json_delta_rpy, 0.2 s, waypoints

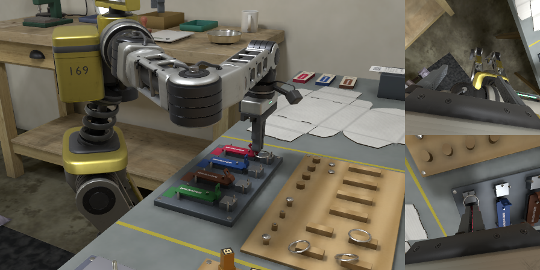R 313 -307 46, 0 0 -100, -68 -74 0, 5. L 180 214 303, 0 0 -100, 0 -100 0, 110. Base. Camera -52 -1162 457, 24 89 -39, 96 -26 0

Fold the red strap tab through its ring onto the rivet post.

{"right": {"position": {"x": -3.3, "y": 3.0, "z": -6.0}, "grip": 0.07}, "left": {"position": {"x": 0.1, "y": 0.1, "z": -0.1}}, "base": {"forward": -0.2, "left": -0.5, "turn_left": 0.0}}
